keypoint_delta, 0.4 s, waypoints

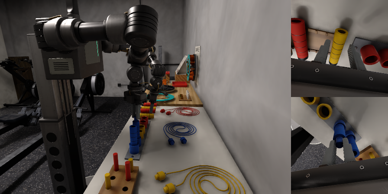R -55 303 766, -1 100 0, 78 1 -62, 17. L 33 406 1128, -17 98 2, -14 0 -99, 42. Base. Camera 474, -1 26 96, 100 2 0

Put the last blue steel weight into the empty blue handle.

R499513500515500489489499510 B500500500
